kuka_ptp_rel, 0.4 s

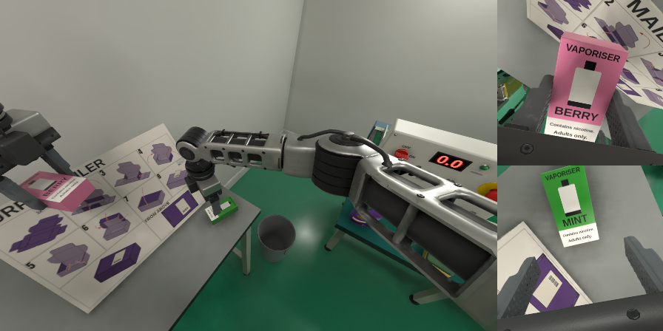R joints 74 -11 -93 61 76 -82 129, 431 118 109, 0 0 -100, -83 -56 0, 87. L joints 74 84 -55 126 -80 106 -57, 314 342 312, 0 0 -100, 99 -17 0, 52. Torso joints 486. Base. Head 0 45. Camera 121 0 562, 71 0 -71, 0 -100 0

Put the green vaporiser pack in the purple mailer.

R: PTP_REL {A1 -2.66, A2 0.99, A3 -0.93, A4 -3.66, A5 -1.42, A6 2.85, A7 -4.47}
R: GRIP(79.1)
L: PTP_REL {A1 0.25, A2 -1.23, A3 0.69, A4 -0.08, A5 0.31, A6 0.99, A7 -6.82}
L: GRIP(42.0)
